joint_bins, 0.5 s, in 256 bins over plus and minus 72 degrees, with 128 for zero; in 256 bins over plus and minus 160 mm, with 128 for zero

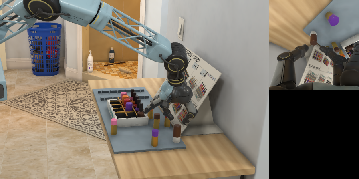R joints 61 58 45 79 -21 51 -148, 775 -391 112, 24 25 -94, -61 79 6, 37, tips 0 -31 176, 30 125 157, 0 29 178, -30 125 157. Torso joints 547. Camera 105 -1649 738, 34 88 -34, 94 -35 4

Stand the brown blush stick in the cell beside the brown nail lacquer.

127 131 127 129 127 125 128 46 128 132 128 128 128 128 128 125 128 128 128 128 128
